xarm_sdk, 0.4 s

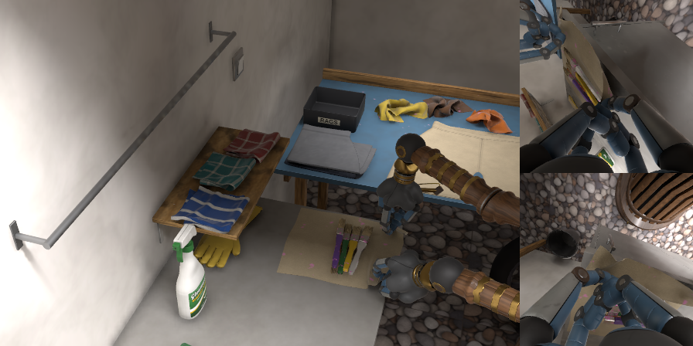R 385 -292 937, 6 5 -100, 42 90 7, 0, tips 0 -2 172, -26 0 109, 0 12 178, 16 0 140. L 374 -61 957, 54 -50 -67, -78 1 -63, 0, tips 0 1 172, -27 0 110, 0 -13 180, 15 0 140. Base. Camera 279 1205 2206, 27 -76 -59, -95 -32 -1
right.set_servo_cartesian([385.2, -291.9, 936.9, 175.8, 2.1, 154.8])
right.set_gripper_position(0)
right.move_thumb(0.0, -1.5, 172.3)
right.move_index(-26.4, 0.0, 109.4)
right.move_middle(-0.3, 12.1, 178.3)
right.move_ring(16.5, 0.1, 140.5)
left.set_servo_cartesian([373.9, -61.0, 957.4, -136.8, -22.8, -110.4])
left.set_gripper_position(0)
left.move_thumb(0.0, 1.2, 172.3)
left.move_index(-26.7, -0.1, 110.2)
left.move_middle(-0.2, -13.3, 179.5)
left.move_ring(15.3, 0.4, 139.7)
base.move(0.0, 0.0, 0.0)

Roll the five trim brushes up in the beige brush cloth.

right.set_servo_cartesian([385.5, -291.2, 940.5, 176.4, 2.6, 154.9])
right.move_thumb(0.0, 1.6, 170.8)
right.move_index(-26.1, 0.0, 113.4)
right.move_middle(-0.3, 1.5, 172.2)
right.move_ring(23.5, 0.1, 129.5)
left.set_servo_cartesian([374.2, -60.3, 958.7, -137.2, -22.6, -110.0])
left.move_thumb(0.0, 1.0, 172.0)
left.move_index(-26.2, -0.2, 114.3)
left.move_middle(0.1, -2.9, 173.6)
left.move_ring(21.2, 0.3, 129.4)
